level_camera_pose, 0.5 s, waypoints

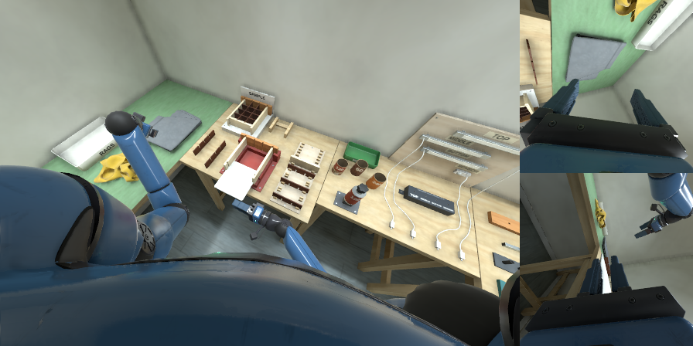R -102 713 275, -89 1 45, -1 -100 0, 19. L -485 509 533, -36 67 65, -83 -55 11, 94. Base. Camera 771, 0 85 52, 100 0 0
R474678319411501545499400500019 L379627383464567565417445511094 B500500500

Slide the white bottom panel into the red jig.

R469671321414527543461411476011
